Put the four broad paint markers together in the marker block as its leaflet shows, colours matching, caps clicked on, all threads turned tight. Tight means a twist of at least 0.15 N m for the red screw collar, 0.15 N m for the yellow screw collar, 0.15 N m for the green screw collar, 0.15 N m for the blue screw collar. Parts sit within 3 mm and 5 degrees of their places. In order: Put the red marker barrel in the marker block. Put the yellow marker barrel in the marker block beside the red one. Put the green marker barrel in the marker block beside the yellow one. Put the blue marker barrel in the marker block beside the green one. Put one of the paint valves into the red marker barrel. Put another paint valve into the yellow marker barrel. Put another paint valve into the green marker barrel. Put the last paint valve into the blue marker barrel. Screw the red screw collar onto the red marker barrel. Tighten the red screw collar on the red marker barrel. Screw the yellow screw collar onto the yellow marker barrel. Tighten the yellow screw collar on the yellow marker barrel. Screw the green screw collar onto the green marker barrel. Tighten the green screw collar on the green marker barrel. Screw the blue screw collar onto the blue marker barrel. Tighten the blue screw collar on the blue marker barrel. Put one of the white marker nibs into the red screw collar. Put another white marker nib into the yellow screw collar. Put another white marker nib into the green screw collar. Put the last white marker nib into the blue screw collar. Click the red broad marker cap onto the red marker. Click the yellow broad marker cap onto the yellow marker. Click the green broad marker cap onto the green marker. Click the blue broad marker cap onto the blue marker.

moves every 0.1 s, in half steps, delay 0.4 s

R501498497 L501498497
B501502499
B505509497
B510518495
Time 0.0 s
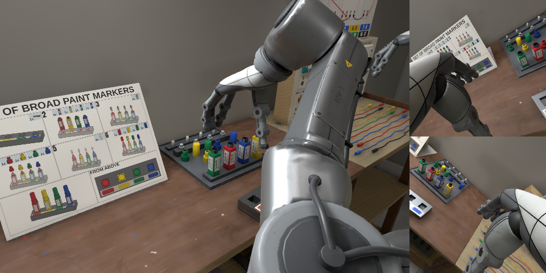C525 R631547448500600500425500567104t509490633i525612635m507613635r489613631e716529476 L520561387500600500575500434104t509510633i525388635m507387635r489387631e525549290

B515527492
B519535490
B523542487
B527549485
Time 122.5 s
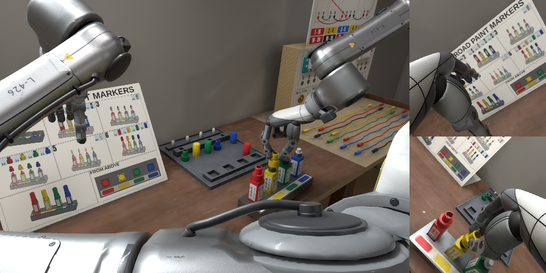C525 R549593421494600503415494553009t517538634i526564635m506563635r489547560e642495432 L439561388500600500562500421104t509510633i525388635m507387635r489387631e426549292

Rt498514495
R501498497t498514495
Rt498514495
Rt498514495
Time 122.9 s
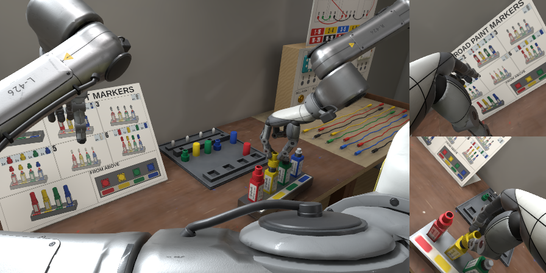C525 R549593421494600503415494553009t517538634i526564635m506563635r489547560e641495432 L438561388500600500562500421104t509510633i525388635m507387635r489387631e426549292

R501502497t497514495m501494497
R501506497t497514495
R501510497t497514495
R501510497t497514495
R501512497t497515495
R501510497t497515495
Rt497516495m499495499
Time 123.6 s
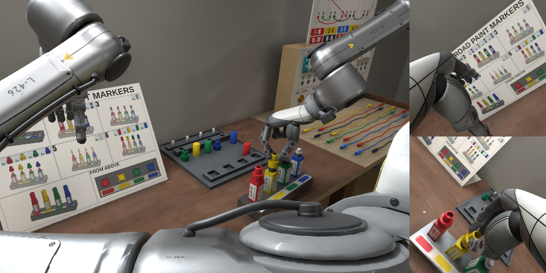C525 R549593421494600503415494553009t517538634i526563635m507564635r489547560e641496433 L439561388500600500562500421104t509510633i525388635m507387635r489387631e426549292

Rt497516495
R503508501t497516494
Rt497515495m500494498
Rt496509497i499494498m500496499
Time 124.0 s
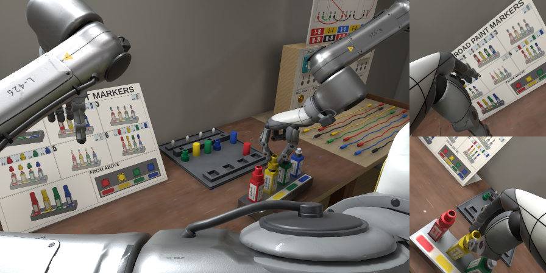C525 R549595421494600504415493553010t516537634i525563635m507563633r489547560e640496434 L439561388500600500562500421104t509510633i525388635m507387635r489387631e426549292

Rt496511496m500495498
Rt497513496i498492497m500494498
Rt497513496
R501500497500502500500t497513496
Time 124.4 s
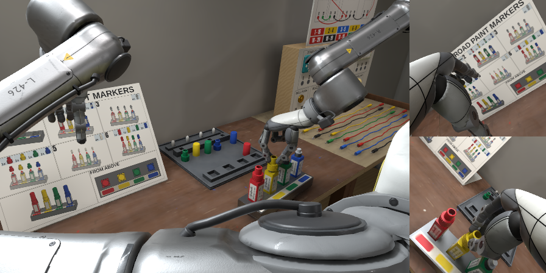C525 R549596421494600503415493553009t517538634i526563635m507564635r489547560e640497434 L438561388500600500562500421104t509510633i525388635m507387635r489387631e426549292

R499500498499508496500t497513496i499493498m500495498
R498498501496516493500t497515495i499493497e468488504
R496498501496518493500t497515494m500494497
R496498499496530493500t497515495
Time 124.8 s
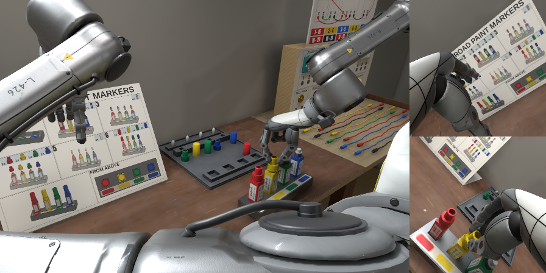C525 R549596421494600503416494554010t516537634i525563635m507564635r489547560e640497434 L439561388500600500562500421104t509510633i525388635m507387635r489387631e426549292

R497498499496564495500t497515495e418492513
R499498498499596498500t497515495
R499498498502610499500t497515495e361500513
R499498498502614499500t497515495
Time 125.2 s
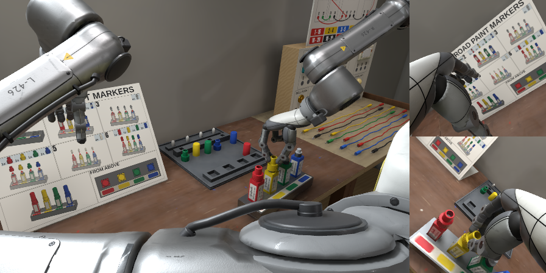C525 R549596421500600500428500569010t516538634i525563635m508564635r489547560e633495435 L439561388500600500562500421104t509510633i525388635m507387635r489387631e426549292

R499500498501614497500t497515495e377514501
R501500497501614497500t497515495
R501498497501614497500t497515495
R501498497500614500500t497515495e444530501
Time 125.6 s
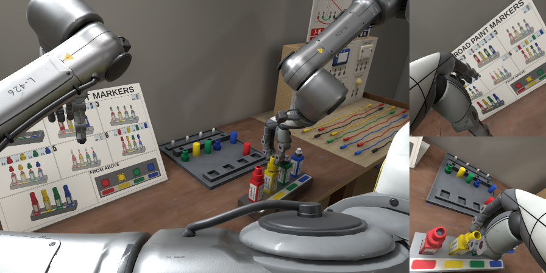C525 R548596421499600499497501600010t516538634i525563634m508564635r489547560e609495437 L438561388500600500562500421104t509510633i525388635m507387635r489387631e426549292

R502500499500612500500t497515495
R502500499499612498500t497515495
R502500499498614501500t497515495e496536514
R502500499498614501500t497515495
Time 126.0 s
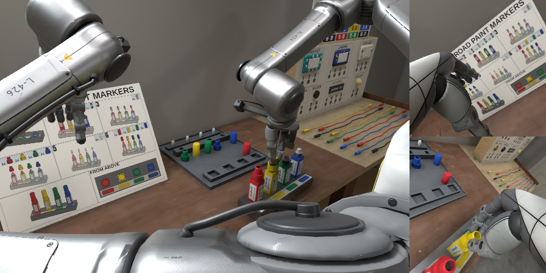C525 R548596421499600500564500577010t516538634i525563634m508564634r489547560e593500437 L438561388500600500562500421104t509510633i525388635m507387635r489387631e426549292

R503500501498614501500t497515495
R503500501498612501500t497515495e539528517
R503500501499612503500t497515495
R502498499501614502500t497515495i499493498
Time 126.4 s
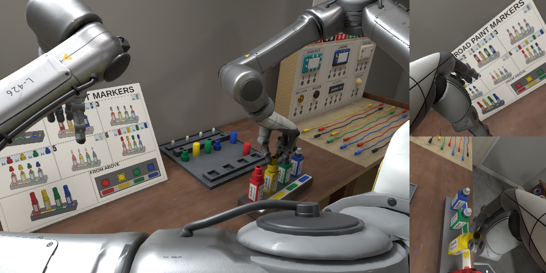C525 R548596421500600500600500507010t516538634i525563634m508564635r489547560e592506440 L438561388500600500562500421104t509510633i525388635m507387635r489387631e426548292

R504498501499616503500t497515495
R504500501499614503500t497515495e587512508
R504500501499614503500t497515495
R502498499499614503500t497515495
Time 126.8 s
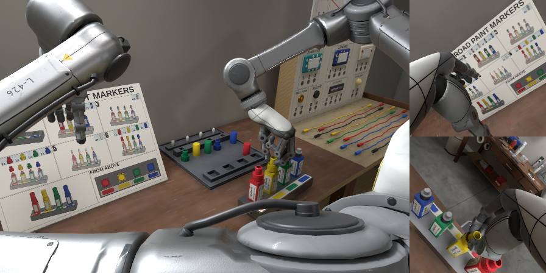C525 R548596421500600501567500426010t516538634i526563635m508564635r489547560e602511443 L438561388500600500562500421104t509510633i525388635m507387635r489387631e426549292

R503498501499614503500t497515495
R503500501499614503500t497515495e601494481
R502498499499614504500t497515495
R502498499501614504500t497515495
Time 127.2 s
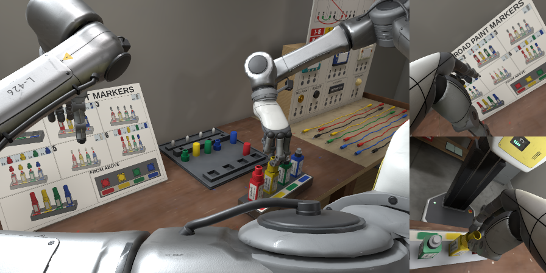C525 R548596421501600501493501400009t516538634i526563635m508564634r489547560e621512444 L439561388500600500562500421104t509510633i525388635m507387635r489387631e426548292

R502498499501612504500t497516495
R501498497499600504500t498511497i499495499m499496499e543468472
R501496496499558504500t499503499i500499500m500499500
Rt500499500i500501500m500501500e508502498
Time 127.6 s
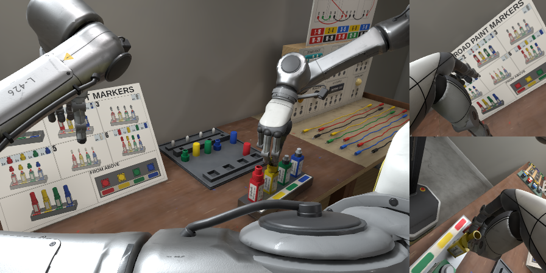C525 R548596422501600501422501437009t516538634i526563635m508563634r489547560e640509439 L439561388500600500562500421104t509510633i525388635m507387635r489387631e426549292

hold
R502500499500486500500i500501500
R502498499502446499500t500499500i500501500m500501500
R502500499502408499500t500497500i500504500m500504500
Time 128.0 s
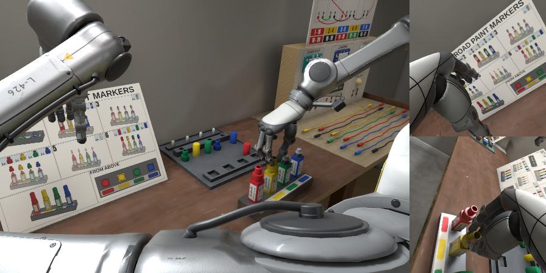C525 R548596421500600500405500468012t516536634i526563635m507564635r489547560e647504435 L439561388500600500562500421104t509510633i525388635m507387635r489387631e426549292

R499500498500388500500t499495500i500506500m500506500r500498503
R497500499498384501500r500499505
R497498497500384500500i499503500r500499506
R499498496499384498500r500499506
